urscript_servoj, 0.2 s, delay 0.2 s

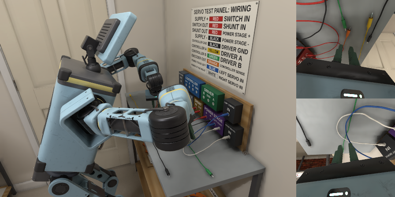R joints 141 62 -113 129 -101 95 -41, 431 -339 92, 19 -34 -92, 95 29 9, 20. L joints 134 4 -104 100 -82 99 -18, 432 25 94, 16 39 -91, -93 36 -1, 20. Torso joints 407. Base. Camera 49 -897 594, 31 86 -41, 92 -37 -7
servoj([2.4608, 1.0738, -1.9742, 2.2552, -1.7565, 1.6648, -0.7113]) # right
rq_move(210) # right
servoj([2.3471, 0.0632, -1.8084, 1.7514, -1.4377, 1.7203, -0.3200]) # left
rq_move(210) # left
set_torso([0.407])
set_base([0.000, 0.000, 0.0000])

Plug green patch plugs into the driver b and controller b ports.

servoj([2.4822, 1.1781, -2.0924, 2.0694, -1.7874, 1.7040, -0.7534]) # right
servoj([2.2801, -0.0828, -1.8264, 1.4913, -1.3510, 1.7520, -0.1228]) # left
set_torso([0.404])
set_base([0.000, 0.000, -0.0003])
